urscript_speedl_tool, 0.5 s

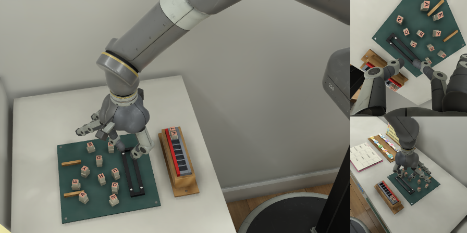R -111 908 770, -2 100 2, -84 -3 54, 20, tips 0 -23 176, 30 124 157, 0 21 178, -30 124 157. Camera 1001, 0 72 70, 100 -1 0

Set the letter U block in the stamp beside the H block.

speedl(in_tool([0.066, 0.028, 0.061, 0.00, -0.02, 0.42]), a=5)
rq_move(220)
set_thumb([0.000, 0.000, 0.000])
set_index([0.000, 0.000, 0.000])
set_middle([0.000, 0.000, 0.000])
set_ring([0.000, 0.000, 0.000])
